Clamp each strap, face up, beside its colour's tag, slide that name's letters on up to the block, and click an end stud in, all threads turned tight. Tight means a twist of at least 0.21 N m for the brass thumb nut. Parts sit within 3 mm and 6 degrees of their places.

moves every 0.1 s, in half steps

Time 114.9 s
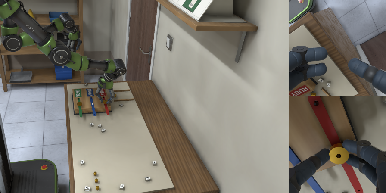C531 R459724600501600499599499484018t500482645i512515646m488518646e404639560 L396689696503600499539499592026t500522629i512479631m488479631e318657634

R502498499504638500500
R503498498503638498500
R503498498503638498500
R503498498503638498500
R503498496503638498500
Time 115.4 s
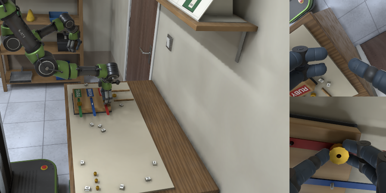C531 R459724600500600499540499409017t500482645i512515646m488518646e390649549 L396689696503600499539499592026t500522629i512479631m488479631e318657634

R503498496503638498500
R502498495503636496500
R500498496503632496500
R500498496503626496500
R501498497503604496500
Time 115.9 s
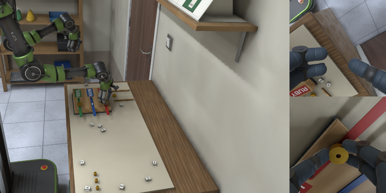C531 R459724600498600499447498415018t500482645i512515646m488517646e376655544 L396690696503600499539499592026t500522629i512479631m488479631e318657635

R501496497502566495500
hold
Rt500510497i500495498m500493498
R502498499501502497500t500511496i500494498m500492498
Rt500512495i500494497m500491497
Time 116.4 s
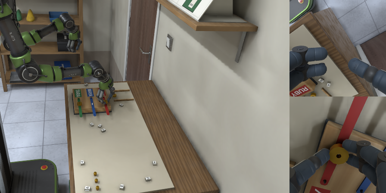C531 R460724600500600500425500434018t500482645i512515646m488518646e373655544 L396689696503600499539499592026t500522629i512479631m488479631e318657635

Ri500493497
Rt500509497i500494498m500492498
R501498497500498500500t500503499i500498499m500497499
R501498497500490500500t500499500i500501500m500501500
R499498498500460500500t500498500i500502500m500502500
R499498498500424500500t500497500i500503500m500503500
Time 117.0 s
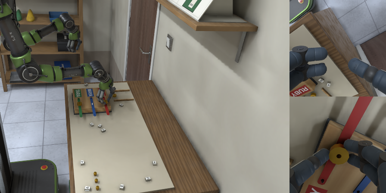C531 R460724600500600499433500425022t500480645i512517646m488520646e374655544 L396689696503600499539499592026t500522629i512479631m488479631e318657635

R499498498500394500500t500496500i500504500m500504500
R500498500502376499500t500495500i500506500
R498498501502366499500t500495500
R499496503502360499500
R497496504502358499500t500499500
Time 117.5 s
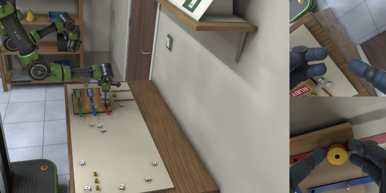C531 R459724600501600499520499402033t500474645i512523646m488524646e384652547 L396689696503600499539499592026t500522629i512479631m488479631e318657635

R497496504501360502500t500501500
R497498502501360502500
R497498499499360503500
R495498498498360501500
R495496498498360501500
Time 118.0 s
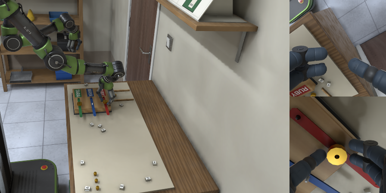C531 R459724600501600500594499466032t500475645i512524646m488524646e401642556 L396689696503600500539499592026t500522629i512479631m488479631e318657634

R495496498498360501500
R495496498499360503500
R495496498499360503500
R495496498498360501500
R495498496500360500500
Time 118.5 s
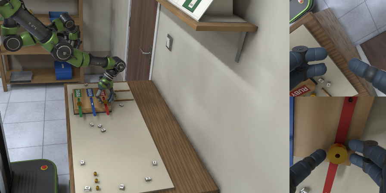C531 R459724600501600501577499563032t500475645i512524646m488524646e406635566 L396690696503600499539499592026t500522629i512479631m488479631e318657634

R497498495500360500500
R497498495499360498500
R497498495497360499500
R497498495497360499500
R500498496497360499500
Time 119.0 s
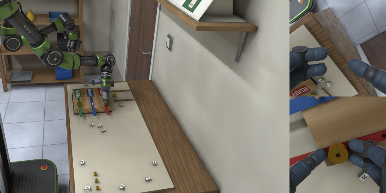C531 R459724600500600501486499599032t500475645i512524646m488524646e394643565 L396689696503600499539499592026t500522629i512479631m488479631e318657634

R500498496499360498500
R500498496499360498500
R500498496499360498500
R500498496499360498500
R501498497501386497500
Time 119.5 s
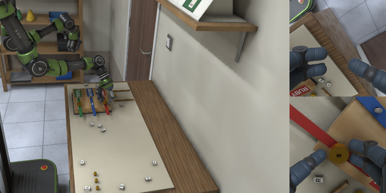C531 R459724599499600500408499539032t500475645i512524646m488524646e379652553 L396689696503600499539499592026t500522629i512479631m488479631e318657635

R501498497501430497500
R501498497501470497500
R499500498
hold
hold
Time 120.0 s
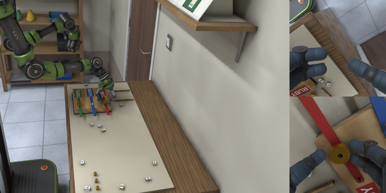C531 R460724599500600500402501519032t500475645i512524646m488524646e375654550 L396690696503600499539499592026t500522629i512479631m488479631e318657635

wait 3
R496500497
hold
hold
R497498499
hold
hold
Rt500507500i500492500m500492500
Rt500511500i500489500m500488500
Rt500508500i500493500m500493500
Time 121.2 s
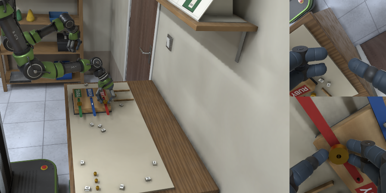C531 R459724599500600500402500519022t500480645i512518646m488519647e375654549 L396689696503600499539499592026t500522629i512479631m488479631e318657635

Rt500501499i500500499m500498499
Rt500504497i500499498m500496497
Rt500507497i500497498m500494497
R499498498500524500500
R497498499501568502500t500508498i500496499m500493498
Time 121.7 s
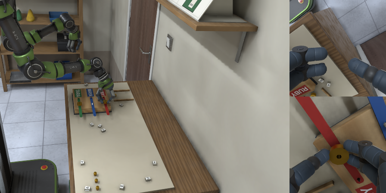C531 R459724599500600500402500521019t500481644i512516645m488519646e375654550 L396689696503600499539499592026t500522629i512479631m488479631e318657635

R496498500501608502500t500507498
R496498500500632500500
R496498500499640498500t500508497i500496499m500492498
R497496502499642498500t500510497i500495499m500491498
R498496501500642500500t500511496i500494498m500490497
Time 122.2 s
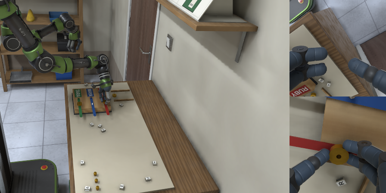C531 R459724599501600501456499590018t500481645i512515645m488518646e386648560 L396689696503600500539499592026t500522629i512479631m488479631e318657634

R498496501499642503500
R498496501499640503500
R498496501499640503500
R498496501501640502500
R500496500501642502500
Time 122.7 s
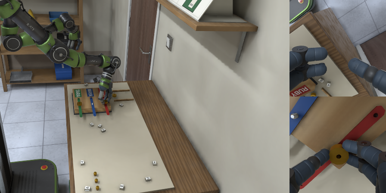C531 R458724600501600500554499584018t500481645i512515645m488517646e402637567 L396689696503600499539499592026t500522629i512479631m488479631e318657634

R500496500501642502500
R501496502501642502500
R501498502503642501500
R502498499503642501500
R502498499503642501500
